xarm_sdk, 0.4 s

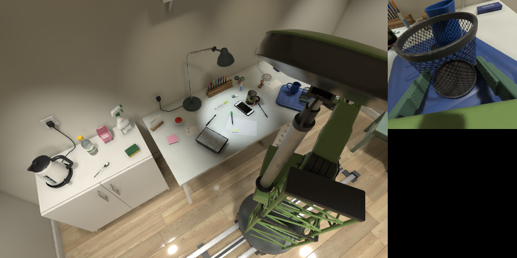R 956 33 37, 35 86 -37, 93 -37 1, 93. Base. Camera -508 313 1415, 49 28 -83, 41 -91 -7
arm.set_servo_cartesian([956.3, 32.9, 36.7, 179.1, -68.1, 68.9])
arm.set_gripper_position(761)
base.move(0.0, 0.0, 0.0)

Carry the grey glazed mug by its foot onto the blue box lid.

arm.set_servo_cartesian([947.5, 12.9, 56.9, 179.0, -68.1, 68.9])
arm.set_gripper_position(810)
base.move(0.1, 0.0, 0.0)
